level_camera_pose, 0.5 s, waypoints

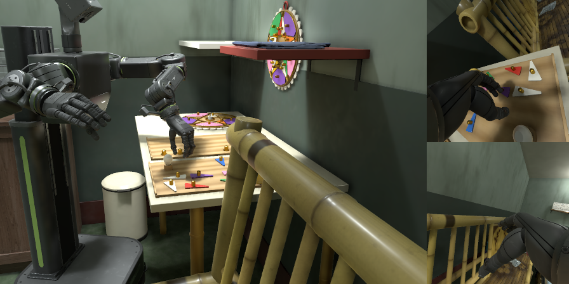R -225 179 690, 72 69 -8, 45 -54 -71, 81, tips 13 -10 103, 18 89 104, 3 90 105, -11 90 102, -24 88 86. L -101 358 1078, -1 100 1, -82 -1 57, 31, tips 13 -18 105, 20 -61 106, 5 -61 106, -8 -34 56, -17 -33 50. Base. Camera 437, 0 29 96, 100 -1 0
R444545423572569492545446429081t500500500i500500500m500500500r500500500l500500500 L475590520499600501418499557031t500500500i500500500m500500500r500500500l500500500 B500500500

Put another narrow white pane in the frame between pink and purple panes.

L474597509500600500422500563031r500500499
